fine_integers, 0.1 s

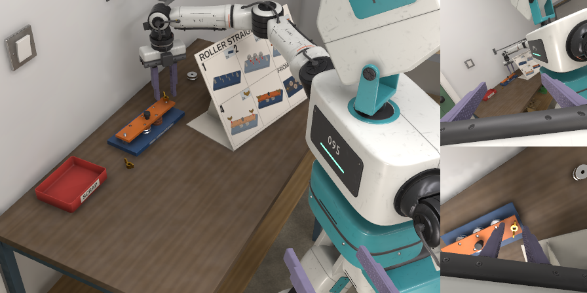R 313 -704 78, 0 0 -100, -100 -7 0, 42. L 287 242 347, -8 -99 -7, -97 9 -23, 128. Base. Camera 701 837 1157, -27 -73 -63, -94 34 0
31350,-70360,7781,22964,-21424,-15,4177,28745,24238,34723,10714,-14624,12841,12800,0,0,0

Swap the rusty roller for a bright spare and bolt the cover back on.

31265,-70412,7281,23058,-21324,-15,2777,28739,24241,34725,10696,-14637,12820,12800,5,0,3
